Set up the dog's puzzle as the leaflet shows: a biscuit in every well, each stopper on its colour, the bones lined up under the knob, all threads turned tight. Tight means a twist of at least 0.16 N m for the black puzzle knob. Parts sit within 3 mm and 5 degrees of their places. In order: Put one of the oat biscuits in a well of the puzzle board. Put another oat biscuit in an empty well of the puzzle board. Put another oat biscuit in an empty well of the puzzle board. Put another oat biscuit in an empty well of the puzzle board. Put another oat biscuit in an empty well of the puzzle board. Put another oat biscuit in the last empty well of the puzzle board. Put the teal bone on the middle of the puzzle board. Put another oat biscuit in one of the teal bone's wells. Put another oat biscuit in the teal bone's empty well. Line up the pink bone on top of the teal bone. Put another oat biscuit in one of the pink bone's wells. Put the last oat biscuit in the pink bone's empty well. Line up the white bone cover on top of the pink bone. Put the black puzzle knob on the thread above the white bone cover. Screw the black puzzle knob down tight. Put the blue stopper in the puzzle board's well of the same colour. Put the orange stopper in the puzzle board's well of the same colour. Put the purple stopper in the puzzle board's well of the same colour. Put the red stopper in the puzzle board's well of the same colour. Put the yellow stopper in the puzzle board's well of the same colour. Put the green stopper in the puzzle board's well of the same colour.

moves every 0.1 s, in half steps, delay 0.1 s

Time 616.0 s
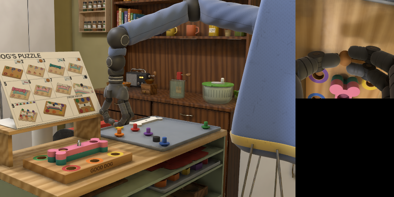C509 R465587614500600500583500445011t500481658i515514660m485514660e546458668

R444492403
R447500408
R451512418
R469526444e457524458
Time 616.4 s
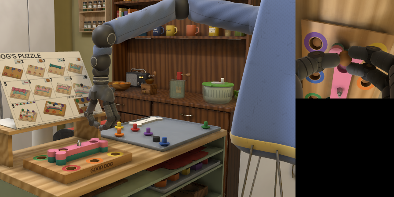C509 R453587594500600500584500445011t500481658i515514660m485514660e532461654

R484532470e474524478
R496522490
hold
R501498496
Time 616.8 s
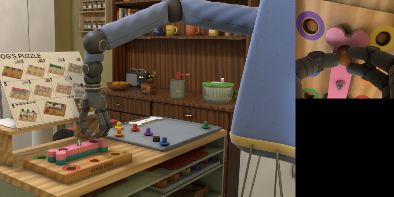C509 R450592589500600500583500445011t500481658i515514660m485514660e528464651

hold
hold
R500498497
R501500499
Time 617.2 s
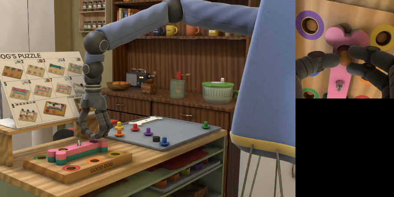C509 R450592588500600500584500445011t500481658i515514660m485514660e528464651

hold
Rt500504500m500496498
hold
hold
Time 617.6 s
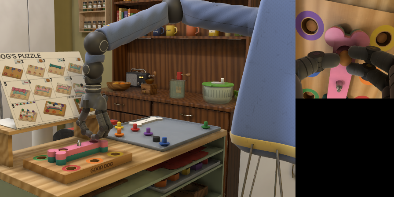C509 R450592589500600500584500445011t500481659i515515660m485514660e528464651

R500508497
R499518499
R499514499
hold
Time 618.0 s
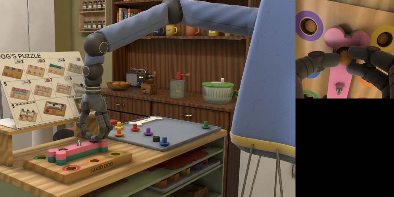C509 R450595589500600500584500445011t500481659i515515660m485514660e528466651

hold
hold
hold
Rt500503498i500496498m500497498
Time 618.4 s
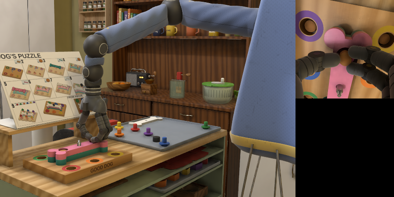C509 R450595589500600500584500445011t500481659i515515660m485514660e528466651

R500498497500498500500t500501499i500499499m500499499
Rt500499500i500501500m500501500
Rt500498500i500502500m500502500
Rt500497500i500504500m500504500
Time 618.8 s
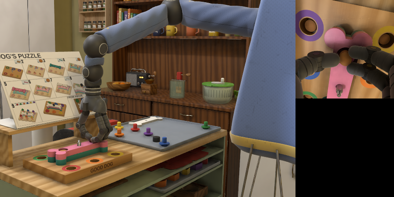C509 R450595589500600500584500446013t500480659i515516660m485515660e528466651

Rt500495500i500505500m500505500
Rt500491501i500510500m500511500
Rt500494500m500509500
hold
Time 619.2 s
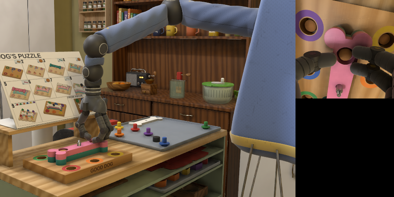C509 R450595589500600500584500446030t500472659i515524660m485524660e528466651

hold
R509480506t500499500i500502500m500502500
R518464518t500491502i500510503m500510503
R537472545t500491503m500510504
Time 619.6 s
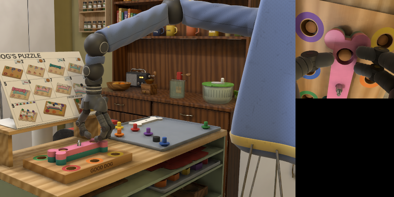C509 R452591592499600500584500446042t500467660i515531662m485531662e530463654

R556490569i500508503e555488558
R567502583t500497501
R567500583
R565502582501502499500m500501500
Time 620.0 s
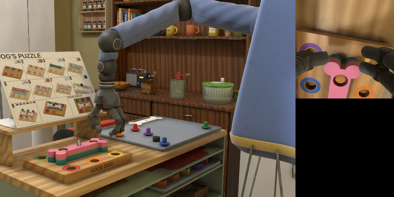C509 R464591608499600500584501446052t500462661i515536664m485536664e544461668

R565502579e571498559
R565502579e574496556
R565500582t500499501e578498555
R564502583e578502552
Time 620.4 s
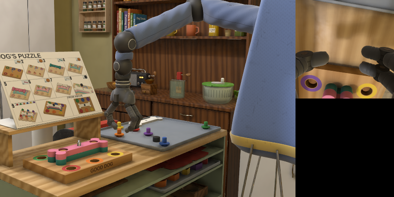C509 R480592628499600500584501445053t500462662i515536664m485537664e561460680

R560502585499502499500e581500549
R554500587
R550502589
R546500593
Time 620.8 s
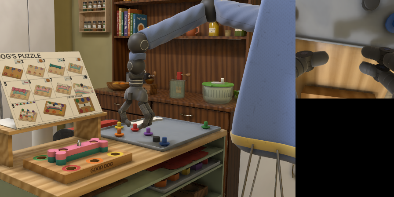C509 R492593648500600499583500444053t500462663i515536664m485537664e579460690

R541502595501502499500
R537502596e562502525
R533502597e554502520
R527500600e548504517
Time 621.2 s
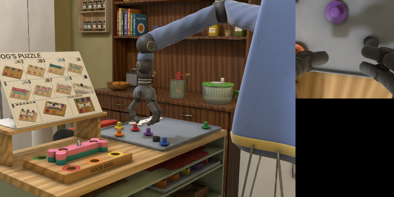C509 R499594667500600499583500444053t500462663i515536664m485537664e593461696

R519500600e545510517
R515500602501502501500e535510513
R512500602e523508508
R506498605503502500500e514508506
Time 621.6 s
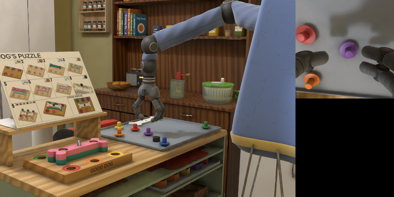C509 R503595693500600499582500443053t500462663i515536664m485537664e601462699

R501500602e503510503
R496500600e492512500
R492500605e492528503
R492500605501502501500e492542506
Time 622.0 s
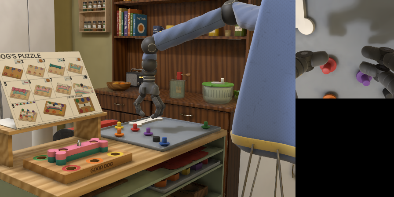C509 R502595713500600499582500443053t500462663i515536664m485537664e601464699

R493502603
R493500603
R492500602503502500500
R492500599
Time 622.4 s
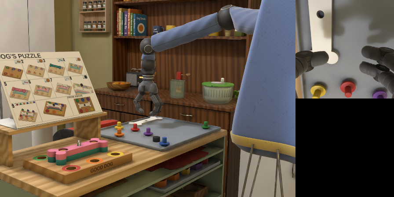C509 R500596736500600499581499442053t500462663i515536664m485537664e596469699

R493502589
R496512564
R497520537
R499514513
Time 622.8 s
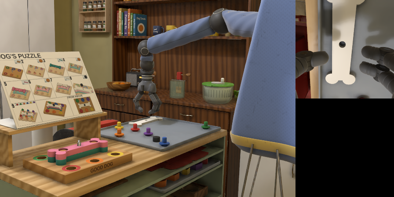C509 R499599751500600499581499442053t500461663i515536664m485537664e589474697

hold
hold
hold
hold
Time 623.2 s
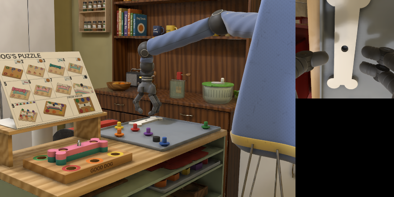C509 R499600751500600500581500442053t500461663i515536664m485537664e589474697

R500498497
R501508499
R504528499e489540500
R506542497e490552501
R504544496
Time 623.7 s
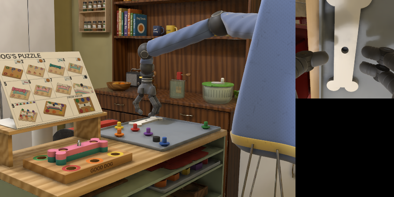C509 R500605752500600500581500442053t500461663i515536664m485537664e589480697

R504530493
R510512487
R515496487
R517494486
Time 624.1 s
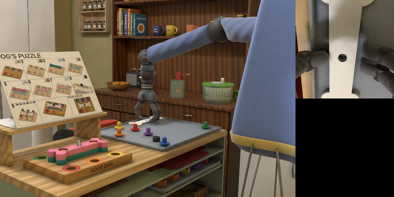C509 R502610750500600500581500442053t500461663i515536664m485537664e591482698

R517496486
R515496487
R511498489
R507502493
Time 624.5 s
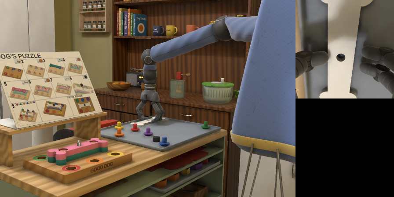C509 R505610748500600500581500442053t500461663i515536664m485537664e595481700

R504504496t500502499m500499500
R503506497t500504498i500497499m500497499
R500502497t500505498
Ri500497499m500497499
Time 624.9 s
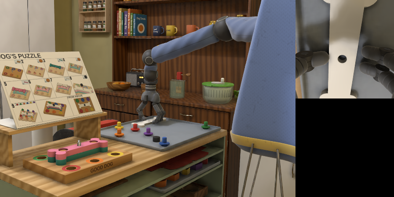C509 R505612748500600500581500442048t500464661i515535663m485535663e595482700

Rt500503499
Rt500502499i500498499m500498499
R500498497t500503499i500497499m500498499
Rt500503498i500497498m500497498
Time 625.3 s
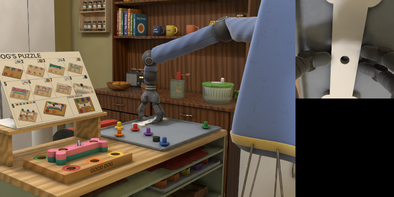C509 R505612748500600500581500442044t500467660i515534663m485533663e595482700

R501498496t500506496i500493496m500494496
R501500496t500506496m500494496
Rt500508497i500493497m500494497
Rt500509497i500492497m500493497
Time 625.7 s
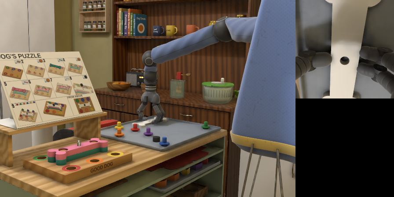C509 R505613748500600500581500442041t500468658i515532660m485531660e595482700

hold
Rt500510497i500491497m500492497
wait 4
R501494496
hold
hold
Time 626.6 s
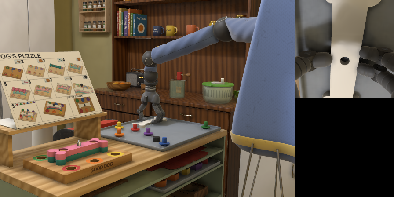C509 R505612748500600500581500442041t500468658i515532660m485531660e595482700

hold
R501470496
R501444490
R501430467
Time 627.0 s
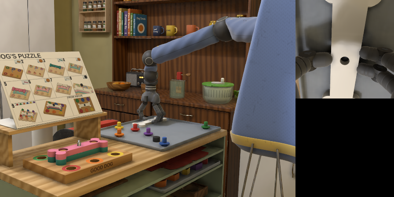C509 R505607747500600500581501442041t500468659i515532660m485531660e597479700

R501436439
R498450411
R498468394
R498484385e510492501
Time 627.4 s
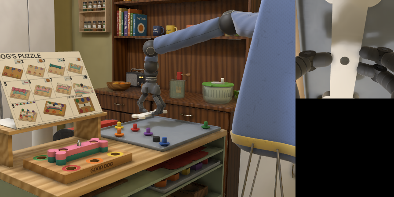C509 R505597731499600501581501441041t500468659i515532660m485531660e604473701

R497488384e506492500
R497488384499502499500e499494499
R498490385
R497490384
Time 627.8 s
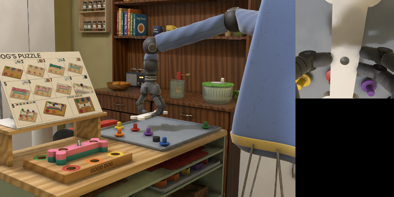C509 R504595706500600501581501441041t500468659i515532660m485531660e606470701

R497490384
R494490384t500511495m500492498
R488490384e470500493
R482488387e460494489
